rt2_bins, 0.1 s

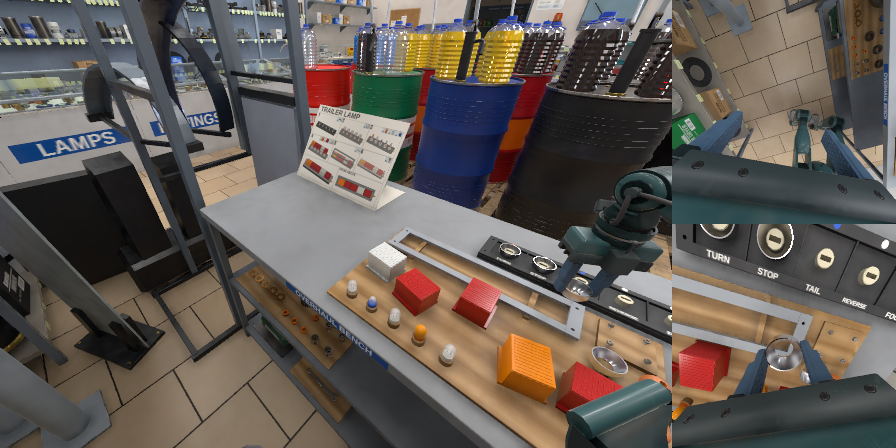R 317 -562 95, 0 0 -100, -49 -87 0, 45. L 401 361 356, 0 -1 -100, 0 -100 1, 110. Base. Head -16 35. Camera 114 -24 482, 79 -23 -57, -28 -96 0

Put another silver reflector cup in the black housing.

0 135 111 128 128 128 128 173 128 128 128 128 128 128 0 128 128 128 128 128
